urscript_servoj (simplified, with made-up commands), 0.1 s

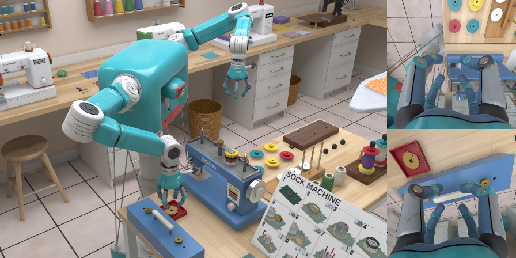R joints 43 102 -69 134 -100 61 -39, 276 -426 171, 1 0 -100, -8 -100 0, 43, tips 0 -28 123, 28 0 123, 0 28 123, -28 0 123. L joints 110 50 -87 114 -67 79 94, 367 107 363, 0 0 -100, 98 19 1, 41, tips 0 27 123, 28 0 124, 0 -27 123, -28 0 123. Torso joints 506. Base. Camera 702 -1425 1058, -29 83 -49, 95 33 0
right: servoj([0.7585, 1.7871, -1.2129, 2.3331, -1.7401, 1.0582, -0.6761])
right: rq_move(168)
right: set_thumb([0.000, -0.028, 0.123])
right: set_index([0.028, 0.000, 0.123])
right: set_middle([0.000, 0.028, 0.123])
right: set_ring([-0.028, 0.000, 0.123])
left: servoj([1.9222, 0.8768, -1.5154, 1.9938, -1.1770, 1.3743, 1.6407])
left: rq_move(172)
left: set_thumb([0.000, 0.027, 0.123])
left: set_index([0.028, 0.000, 0.124])
left: set_middle([0.000, -0.027, 0.123])
left: set_ring([-0.028, 0.000, 0.123])
set_torso([0.506])
set_base([0.000, 0.000, 0.0000])

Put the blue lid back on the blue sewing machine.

right: servoj([0.6883, 1.8536, -1.2533, 2.3260, -1.7673, 0.9528, -0.9925])
left: set_thumb([0.000, 0.028, 0.123])
